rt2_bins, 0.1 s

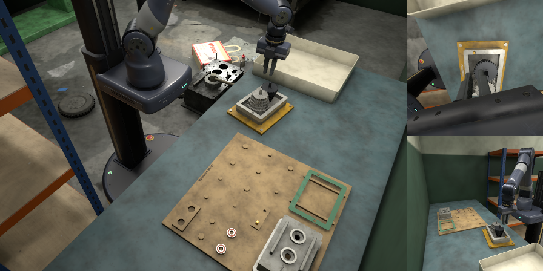R 456 256 154, 0 -2 -100, 99 11 0, 14. Base. Camera 800 -662 811, -39 56 -73, 82 58 0

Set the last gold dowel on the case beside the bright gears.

0 128 110 128 126 127 129 224 128 128 128
